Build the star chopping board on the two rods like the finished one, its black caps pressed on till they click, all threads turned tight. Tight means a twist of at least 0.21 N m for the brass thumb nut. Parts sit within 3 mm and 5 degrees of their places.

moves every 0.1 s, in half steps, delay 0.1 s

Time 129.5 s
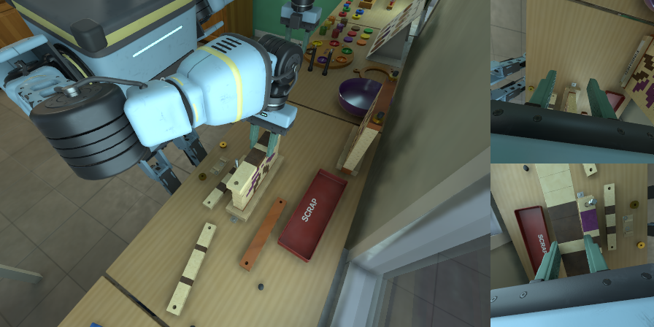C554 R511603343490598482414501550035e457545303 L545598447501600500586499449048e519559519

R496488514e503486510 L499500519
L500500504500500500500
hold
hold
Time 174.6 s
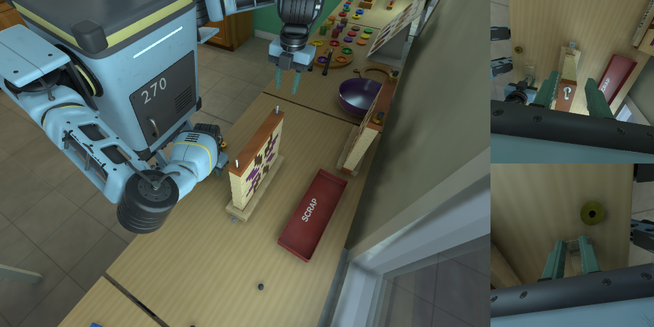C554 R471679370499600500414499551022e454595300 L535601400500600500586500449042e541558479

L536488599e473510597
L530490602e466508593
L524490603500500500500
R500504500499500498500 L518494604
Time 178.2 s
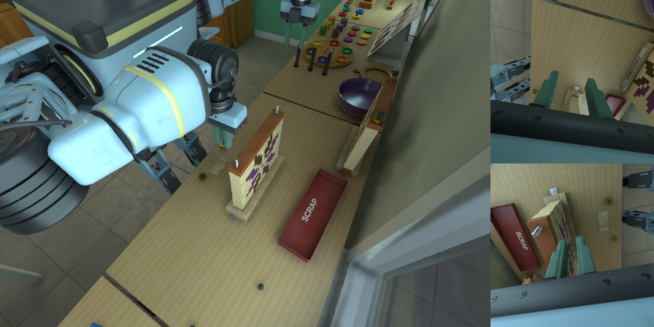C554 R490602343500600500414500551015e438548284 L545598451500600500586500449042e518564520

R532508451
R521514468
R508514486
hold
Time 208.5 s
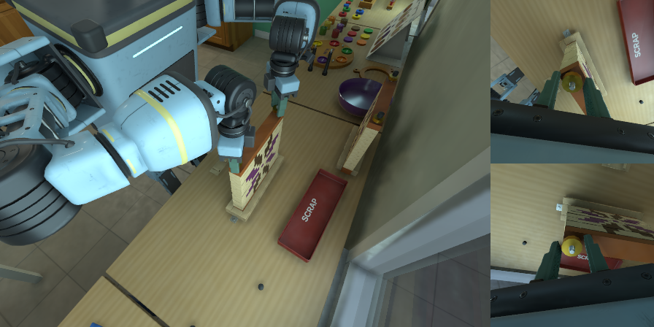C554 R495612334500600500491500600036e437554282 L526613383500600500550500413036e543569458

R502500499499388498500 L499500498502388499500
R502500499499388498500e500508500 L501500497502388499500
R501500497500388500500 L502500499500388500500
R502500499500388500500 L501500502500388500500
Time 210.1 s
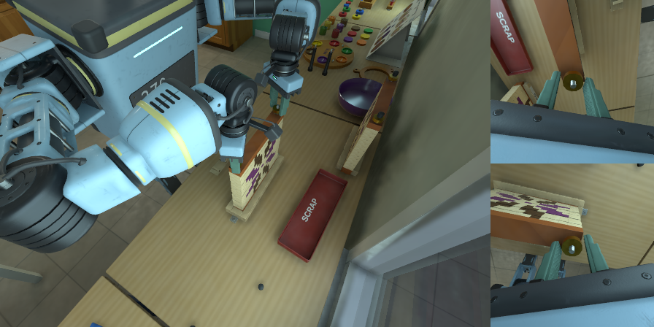C554 R496612334500600500491500400036e438561282 L526612383500600500435500576036e543566458

L500500500
hold
L500500500500500500500
hold
R500500500500500500464 L500500500500500500464
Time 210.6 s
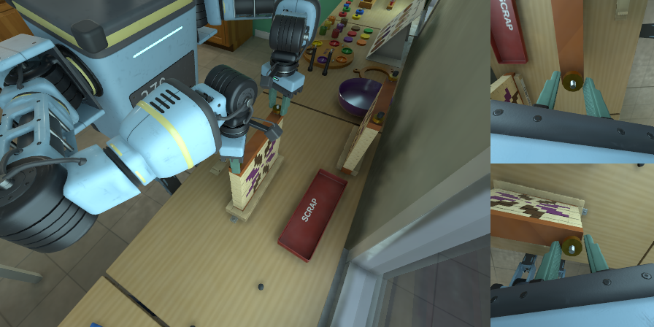C554 R496612334500600500491500400036e438561282 L526612383500600500432500573036e543566458

hold
hold
hold
hold
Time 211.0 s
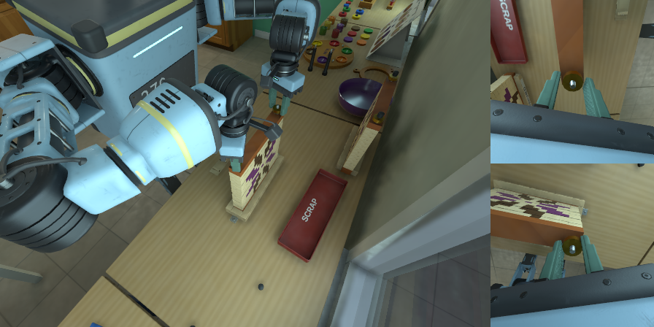C554 R496612334500600500491500400027e438561282 L526612383500600500432500574036e543566458

hold
hold
hold
R500500500500526500500 L500502500500526500500
R499500498501570502500 L502502499500570500500
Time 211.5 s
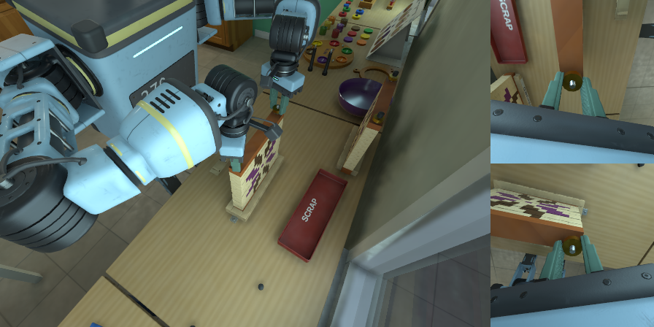C554 R496612334500600500489500401027e438561282 L526612383500600500434500575027e543566458

R499500498501602502500e497490499 L502502499500600500500
R499500498501612502500 L500502500498612501500e500500500
R497500499501610502500 L500502500498612501500
R499500498501612502500 L500502500500612500500
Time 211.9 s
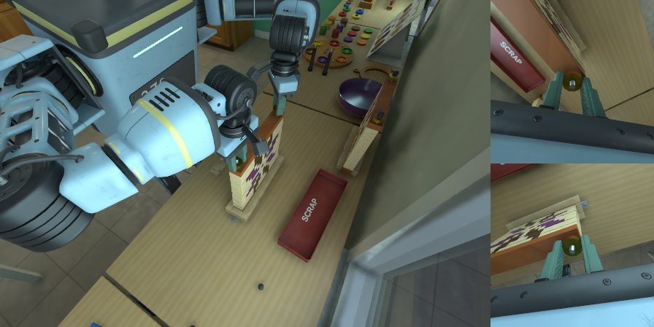C554 R496612334500600500424500435027e438559282 L526612383500600500502500600027e543567458

R499500498501614502500e498490501 L500502500500612500500
R498500501501612502500 L500502500498612501500
R498500501501612502500 L500502500498614501500e501500502
R498500501502612504500e498488501 L500502500498612501500
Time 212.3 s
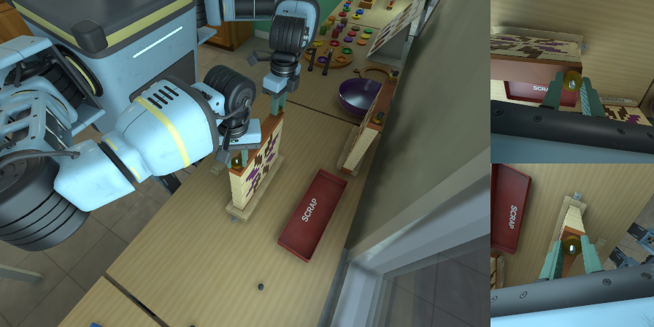C554 R496612334501600499401501514027e437557282 L526613383500600500577500564027e543568457

R498500501504614503500 L500502500498612501500
R499500503502614504500 L500502500498612501500
R499500503502612504500e499488503 L500502500498612501500
R499500503501612502500 L501502502498614501500
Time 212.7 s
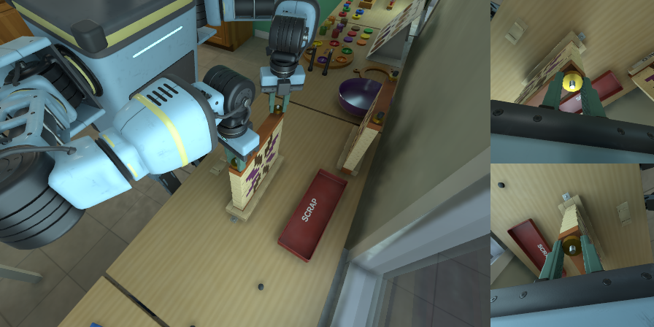C554 R496612334500600499445501584027e437554282 L526613383500600500599500485027e543569457

R501500502501612502500 L501502502498612501500
R501500502504612503500e501488502 L501502502500610500500e501500502
R501500502504612503500 L501502502500612500500
R501500502503612501500 L501502502500612500500
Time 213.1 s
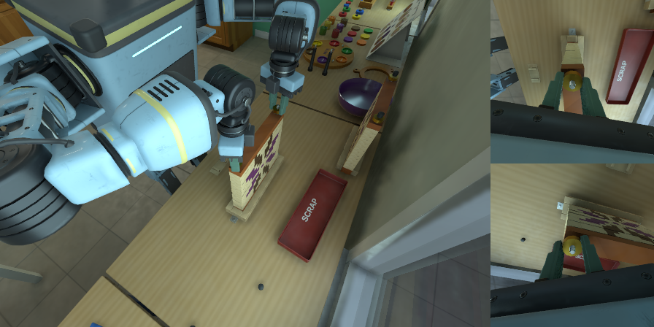C554 R495612334500600499527501596027e437552283 L526613383500600500554500416027e543569457

R501500502501612502500e499486503 L503502501500612500500
R501500502501612502500 L503502501500614500500
R501500502501612502500 L501502502500612500500e499498503
R501500502503614501500 L501502502498612501500
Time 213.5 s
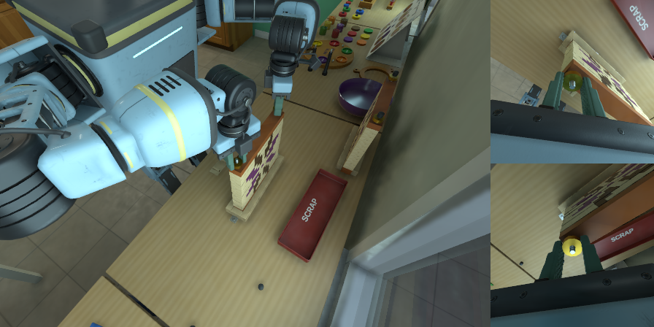C554 R496612334500600499590500544027e437549284 L526613383500600500473500404027e543570457

R503500501503614501500 L503502501498612501500
R503500501501612502500e500482504 L502502499500612500500
R503500501501588502500 L502502499498614501500e500500500
R501500502501540502500 L502502499498612501500
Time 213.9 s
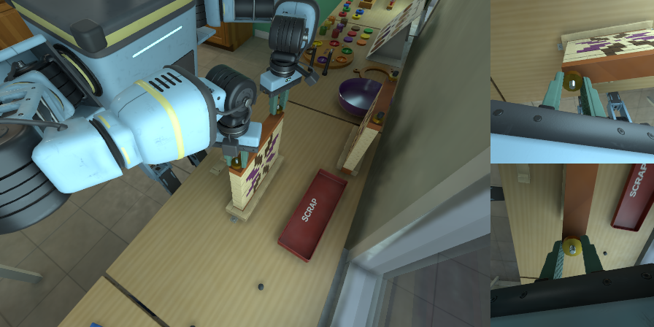C554 R496612334500600499593500463027e437545285 L526613383500600500410500457027e543571457

L502502499498586501500
R501500502503500501500 L500502500498540501500
hold
hold
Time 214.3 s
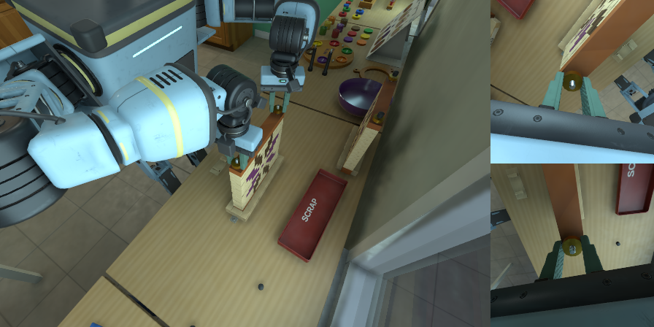C554 R496612334500600500589500454027e437545285 L526613383500600500400500506027e543571457

R501500502501500502510 L500500500500500500510
R501500502501500502509 L500500500500500500509
hold
L500500500
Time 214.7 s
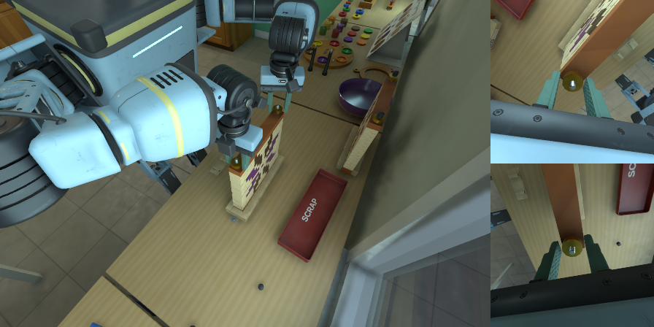C554 R496612334500600500589500454036e437545285 L526613383501600501400501506036e543571457

R499500498500492500500 L500500500498492501500
R497500499499452498500 L500500500500452500500
R498500501501412497500 L500500500500410500500
R500502500500394500500 L499500498500394500500e500494500
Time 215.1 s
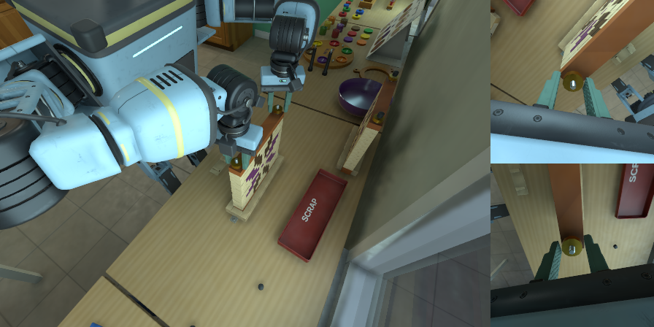C554 R496612335500600500598500478036e437547284 L526613383500600500402500481036e543571457

R499502498500390500500 L499500498500390500500
R500500500499388498500e500510496 L500500500500388500500
R497500499499388498500 L500502500501390502500
R497500499499388498500 L500500500501390502500e500494500
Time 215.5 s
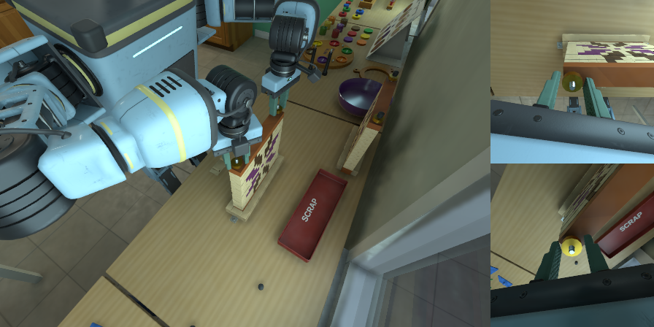C554 R496612334500600500582500557036e437550283 L526613383500600500448500415036e543571457

R499500498499388498500 L500498500502386499500
R499500498500388500500e501510497 L500500500502388499500
R500502500500388500500 L500502500500388500500
R502500499499390498500e499510498 L500500500500388500500
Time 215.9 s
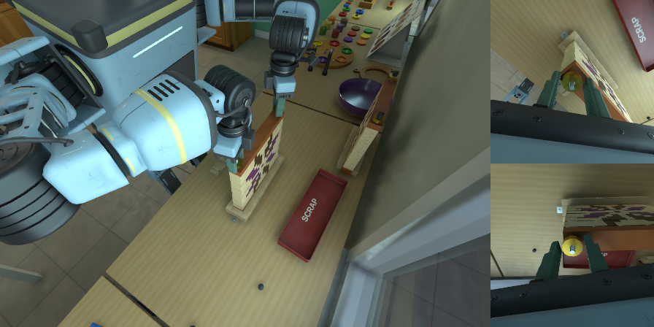C554 R495612334500600500511500599036e437553282 L526613383500600500529500404036e543570458

R501500497499388498500 L500498500500388500500
R499500498499390498500 L499500498502390499500
R499504498500388500500e501510497 L500504500503388501500
R502500499500390500500 L502500499500390500500
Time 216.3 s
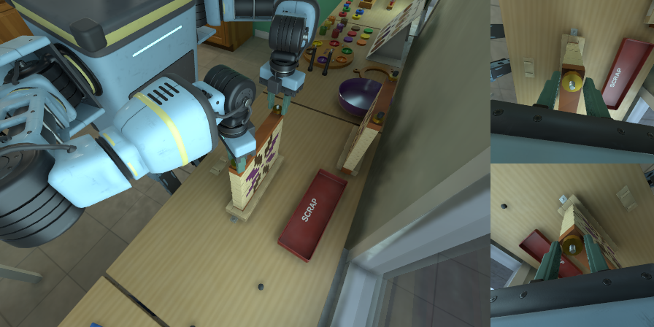C554 R495613334500600500433500575036e437556282 L526613383500600500591500459036e543569457

R502498499499388498500 L502500499500388500500e501492502
R502500499501388497500 L500500500500388500500
R500500500502388499500e500506500 L500500500500388500500
R500500500499388498500 L500500500500388500500
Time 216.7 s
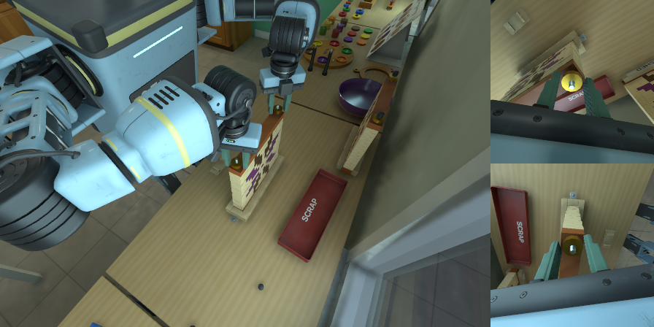C554 R496612334500600500400500499036e437558282 L526613383500600500591500541036e543568458

R503500501499388498500 L501500502500388500500
R501502502499388498500e504510500 L501502502501388502500
R503500501499388498500 L500500500501388502500
R500500500499390498500 L500498500502390499500e500490500
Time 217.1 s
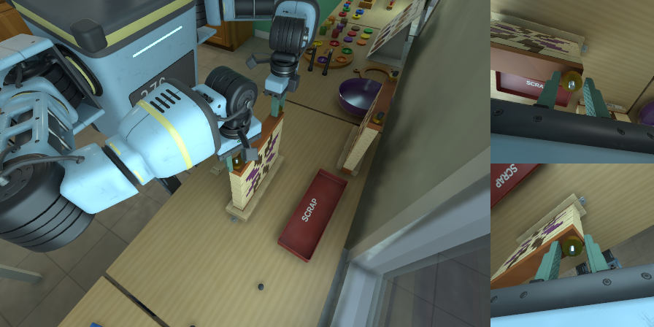C554 R496612334500600500434500425036e438560282 L526613383500600500530500595036e543568458

R500500500501388497500 L500498500502388499500
R500500500502388499500e500504500 L499500498500388500500
R500502500500396500500 L498502501500396500500
R501500502499434498500 L501500502500436500500
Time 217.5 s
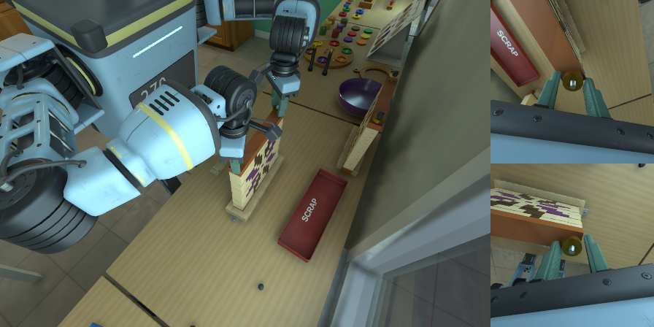C554 R496612334500600500512500401036e438561282 L526613383500600500449500586036e543567458

L500500500500478500500
L499500498500496500500
L500500500
R500500500500500500464 L500500500500500500464
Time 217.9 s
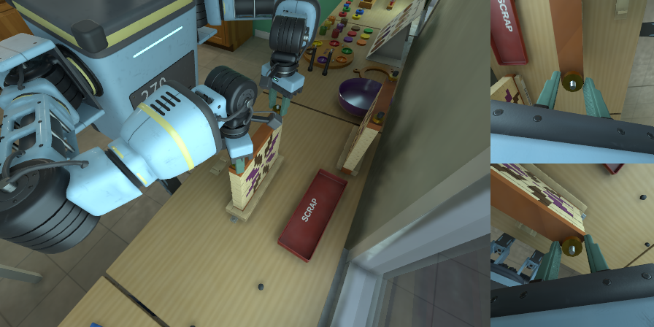C554 R496612334500600500531500405036e438562282 L526613383500600500433500575036e543567458

hold
hold
hold
R500500500500508500500 L500500500500508500500
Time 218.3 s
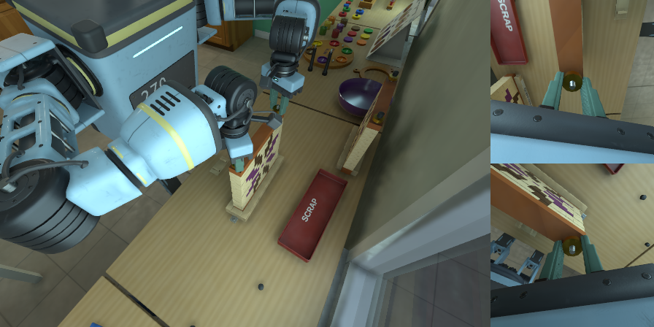C554 R496612334500600500531500405027e438562282 L526613383500600500433500575027e543567458

R500500500501548502500 L500500500500548500500
R502500499501590502500e498490501 L502500499500590500500e500500500
R501500497501606502500 L502500499498606501500
R499500498501612502500 L500500500498610501500
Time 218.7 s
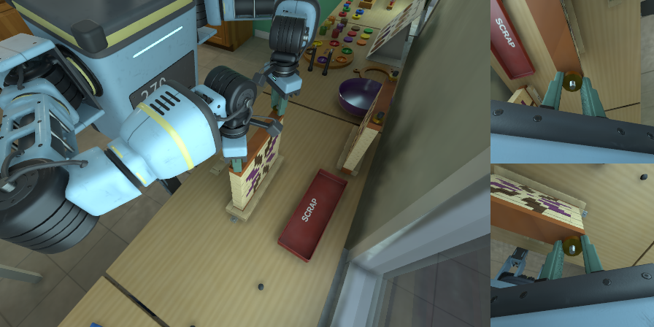C554 R496612334500600500486500401027e438560282 L526613383500600500473500596027e543567458

R499500498501612502500e497492499 L500500500498612501500e500502500
R499500498501612502500 L500500500498612501500
R499500498502612504500 L500500500498612501500
R497500499502612504500e497490499 L500500500498614501500e501502502
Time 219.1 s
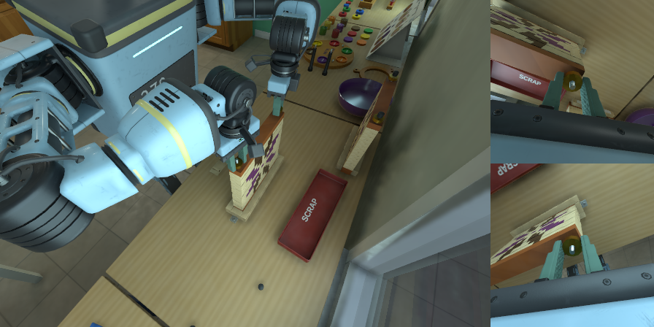C554 R496612334501600499417500445027e438559282 L526613383500600500554500584027e543568457

R497500499501612502500 L500500500498612501500
R498500501501612502500 L498500501498610501500
R498500501501612502500e498488501 L500500500498612501500
R498500501501612502500 L500500500498612501500
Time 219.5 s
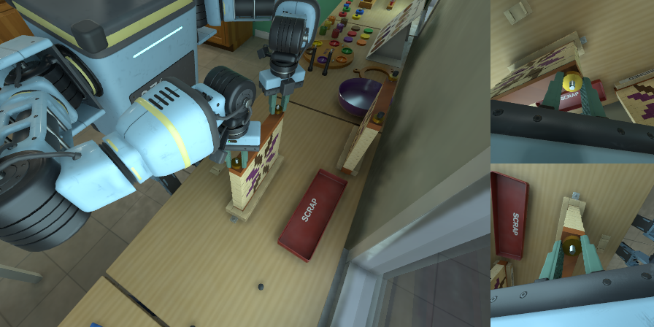C554 R496612334501600500403501526027e437557282 L526613383501600500599499516027e543569457

R498500501502612504500 L500500500498612501500e499500503
R498500501502612504500 L500500500498612501500
R498500501502610504500e499486503 L500500500498612501500
R499500503502612504500 L500500500500612500500
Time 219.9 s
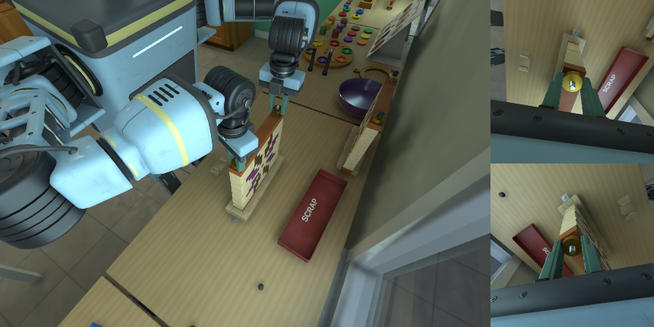C554 R496613334500600499455501589027e437554282 L526613383500600500577500436027e543570457

R499500503501612502500 L501500502500612500500e501500502
R499498503503612501500 L501500502500612500500
R501498502503612501500e499486503 L501500502500612500500
R501498502503612501500 L501500502500612500500
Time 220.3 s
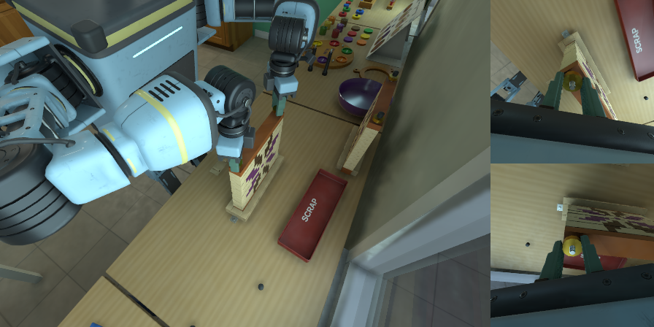C554 R496613334500600499537501593027e437552283 L526613383500600500504500400027e543570457

R501498502503614501500 L501500502500614500500e500500500
R501498502503612501500 L501500502500612500500
R501498502503612501500e498484505 L500500500500612500500
R501498502503612501500 L502500499500612500500
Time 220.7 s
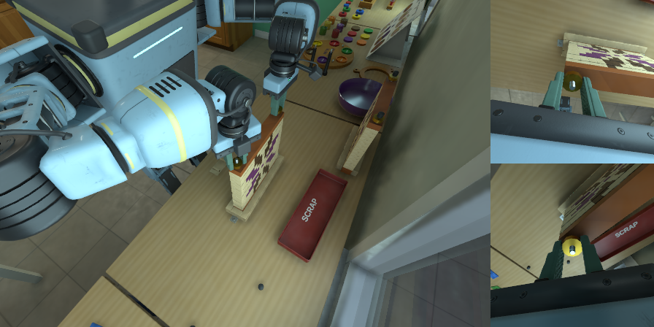C554 R496613334500600499594500534027e437549284 L526613383500600500427500431027e543571457

R503498501503612501500 L502500499498612501500
R501498502503604501500e500484504 L500500500498604501500e501500502
R501498502501564502500 L500500500500566500500
R501498502501522502500
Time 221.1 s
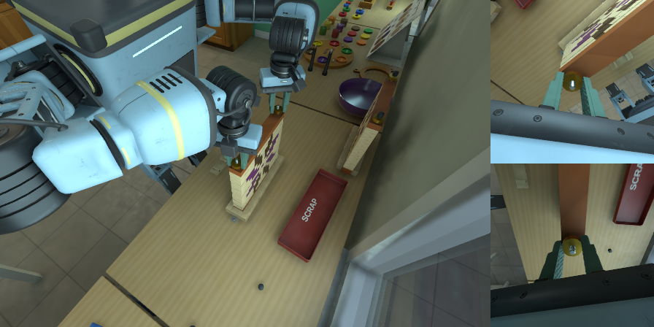C554 R496613334500600499591500458027e437546285 L526613383500600500400500502027e543571457

hold
hold
R501498502503500501510 L500500500500500500510
R501498502503500501509 L500500500500500500509
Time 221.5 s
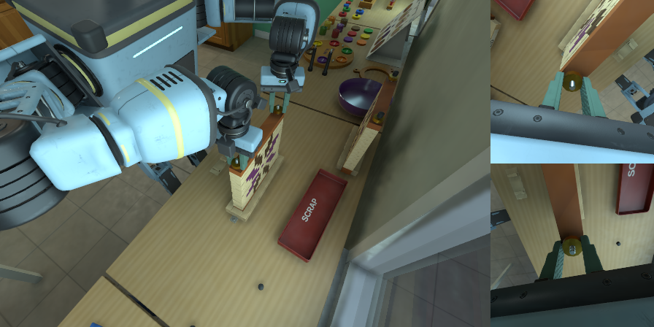C554 R496613334500600500589500454027e437546285 L526613383500600500400500506027e543571457

hold
hold
R498502501500490500500 L500502500500492500500
R498500501499452498500 L500500500500454500500
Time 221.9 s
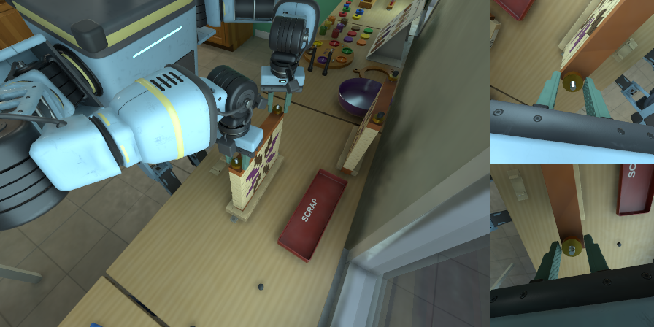C554 R496612334500600501589500455036e437546284 L526613383500600500400500505036e543571457

R500500500499412498500 L498500501500412500500
R499500498499394498500e501512497 L498500501500392500500
R499500498499390498500 L500500500500390500500
R497500499499388498500 L500500500500388500500e501492502
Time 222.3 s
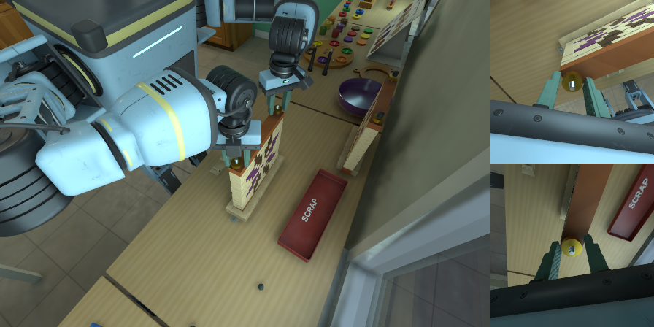C554 R496612334500600500598500518036e437549284 L526613383500600500418500443036e543571457

R497502499500388500500 L500500500500388500500
R499500498500388500500e501510497 L500498500500388500500
R500500500499388498500 L500498500500388500500
R500500500499388498500 L500500500503388501500
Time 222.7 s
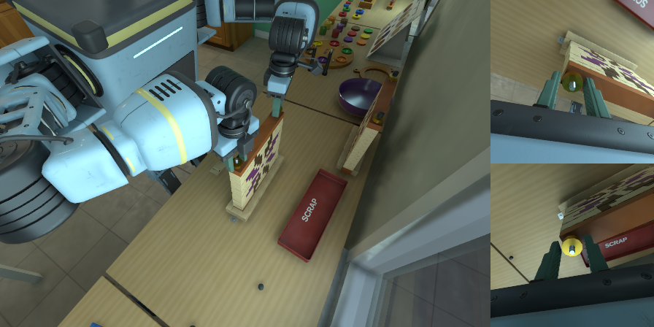C554 R496612334500600500552500586036e437552283 L526613383500600499487500401036e543570458

R499500498499388498500e501510497 L500502500503388501500
R499500498499390498500 L501500497500390500500
R499500498499388498500 L500500500500388500500e499492503
R500500500500388500500 L500498500500388500500
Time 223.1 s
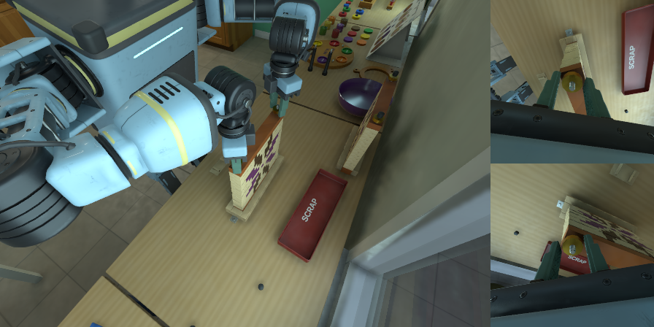C554 R495613334500600500470500595036e437555282 L526613383500600500566500425036e543570458

R502500499499388498500e500508500 L500500500502388499500
R502502499499388498500 L500502500502388499500
R502498499499388498500 L502500499500388500500
R500502500500388500500e501508497 L500500500500388500500
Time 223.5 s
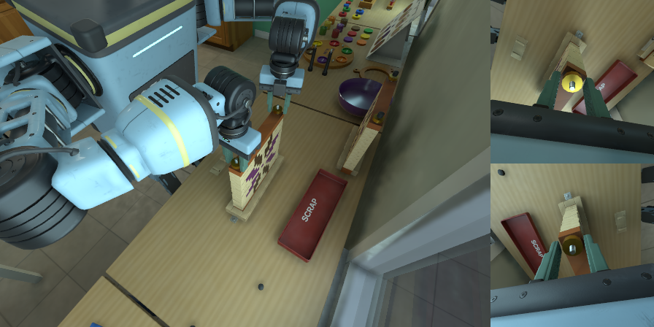C554 R496612334500600499409500541036e438557282 L526613383501600500600499499036e543569458

R502500499502388499500 L500500500500388500500
R502498499501390497500 L500500500500390500500e500494500
R500500500499388498500 L500500500500388500500
R500502500499388498500e503506501 L500500500501388502500
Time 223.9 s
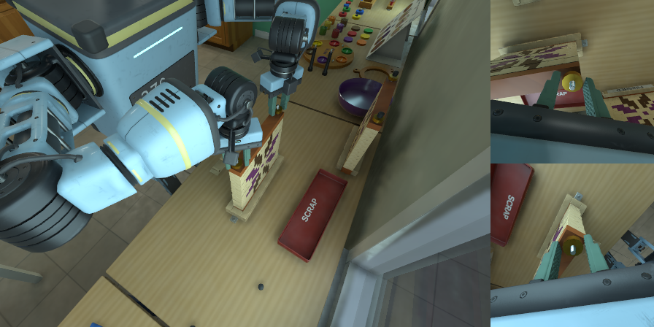C554 R496612334500600500409500458036e438559282 L526613383501600500566500575036e543568458

R503502501499390498500 L500500500501390502500
R503500501499388498500 L501498502500388500500
R501500502499388498500e500506500 L500498500500386500500e499492503
R498500501500388500500 L500500500500388500500
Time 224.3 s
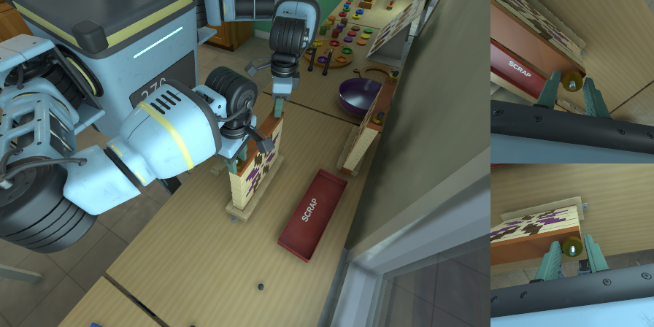C554 R496613334500600500471500404036e438561282 L526613383500600500488500599036e543568458

R498498501500396500500 L500500500502398499500
R500502500502436499500 L500502500502436499500
L500500500500476500500
R500500500500496500500 L500500500
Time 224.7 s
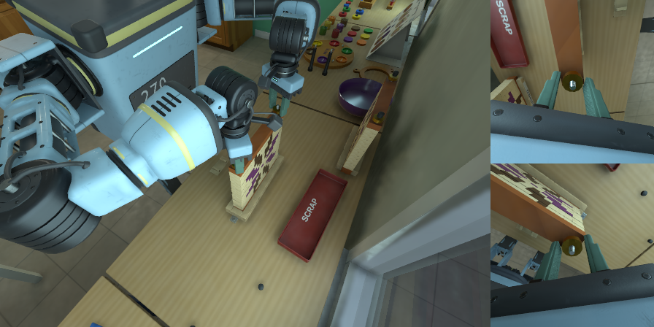C554 R496613334500600500530501405036e438563282 L526613383500600500434500575036e543567458

hold
hold
R500500500500502500464 L500500500500502500464
hold
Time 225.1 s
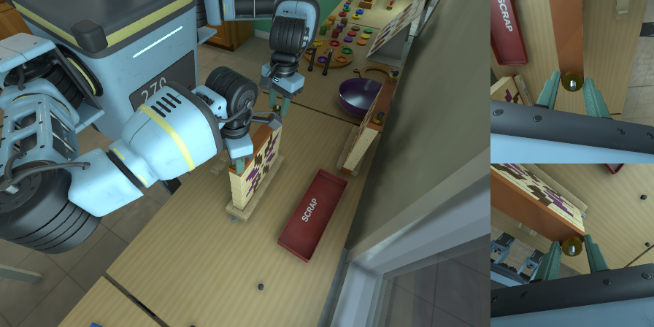C554 R496613334500600500531500405036e438563282 L526613383500600500434500575036e543567458

L500500500500500500500
hold
R500500500500508500500e498492501 L500500500500508500500
R502500499500546500500e498488501 L500500500500546500500
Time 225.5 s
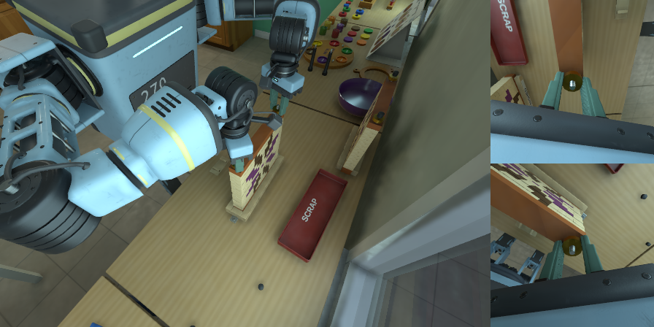C554 R496613334500600500530500404027e438562282 L526613383500600500434500575027e543567458

R501500497500588500500 L500500500500588500500
R501500497501608502500 L499500498500608500500e502500499
R499500498501612502500 L499500498498612501500
R499500498501614502500e498490501 L500500500498612501500
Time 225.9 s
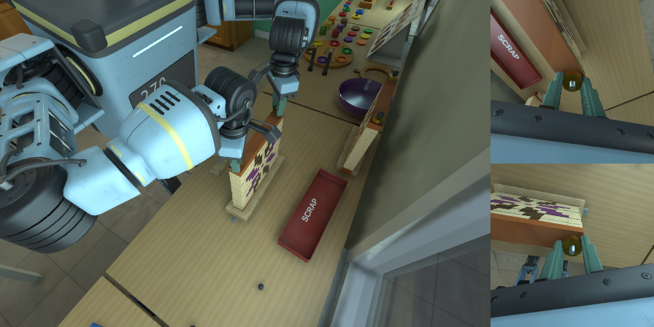C554 R496613334500600500466500406027e438561282 L526613383500600500494500600027e543568458

R499500498501612502500 L500500500498612501500
R499500498501612502500 L500500500498612501500
R499500498502612504500e500490500 L500500500498612501500e500502500
R499500498502612504500 L500500500498610501500
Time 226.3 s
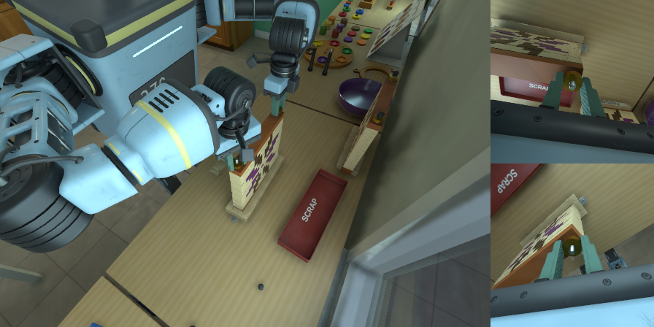C554 R496613334501600500407501464027e438559282 L526613383500600500571500571027e543568457

R499500498501612502500 L500500500498612501500
R497500499501612502500e499488503 L500500500498612501500
R498500501502612504500 L500500500500612500500
R498500501502612504500 L500500500500612500500e501498502
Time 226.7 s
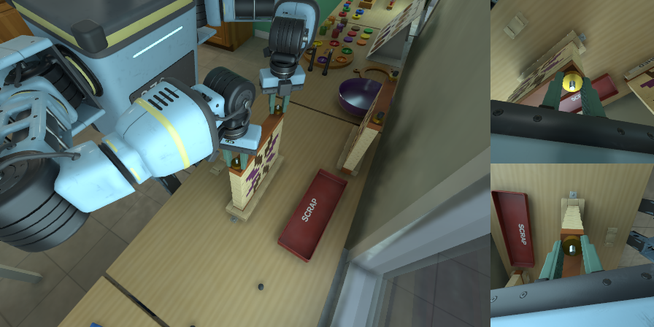C554 R496613334501600500411501546027e437556282 L526613383500600500600500494027e543570457

R498500501502612504500 L500500500500612500500
R498500501502612504500e502486504 L501500502500612500500
R499500503502612504500 L501500502500612500500
R499500503502614504500 L501500502500614500500e499500503
